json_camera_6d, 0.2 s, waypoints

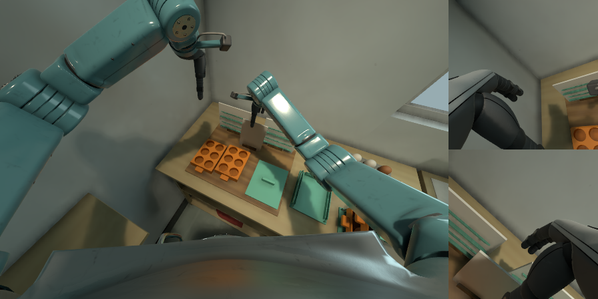R 140 -140 647, -2 60 80, 45 -71 54, 87, tips 15 -4 125, 21 97 126, 4 98 125. L -72 -203 462, 0 58 82, 6 82 -57, 96, tips 15 12 123, 21 -106 124, 4 -106 125. Base. Head -3 55. Camera 674, 0 -58 -82
{"right": {"position": [0.140, -0.140, 0.647], "rotation": [-0.891, -0.372, 0.261, 0.454, -0.709, 0.540], "gripper": 0.087, "thumb": [0.015, -0.004, 0.125], "index": [0.021, 0.097, 0.126], "middle": [0.004, 0.098, 0.125]}, "left": {"position": [-0.072, -0.203, 0.462], "rotation": [0.998, -0.045, 0.032, 0.055, 0.817, -0.574], "gripper": 0.096, "thumb": [0.015, 0.012, 0.123], "index": [0.021, -0.106, 0.124], "middle": [0.004, -0.106, 0.125]}, "base": [0.000, 0.000, 0.000], "head": [-0.054, 0.958]}

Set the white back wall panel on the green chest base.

{"right": {"position": [0.140, -0.133, 0.657], "rotation": [-0.896, -0.366, 0.251, 0.443, -0.714, 0.542], "gripper": 0.067, "thumb": [0.015, 0.007, 0.125], "index": [0.021, 0.086, 0.126], "middle": [0.004, 0.086, 0.125]}, "left": {"position": [-0.072, -0.203, 0.462], "rotation": [0.998, -0.045, 0.032, 0.055, 0.817, -0.574], "gripper": 0.096, "thumb": [0.015, 0.012, 0.123], "index": [0.021, -0.106, 0.124], "middle": [0.004, -0.106, 0.125]}, "base": [0.000, -0.001, -0.001], "head": [-0.054, 0.958]}
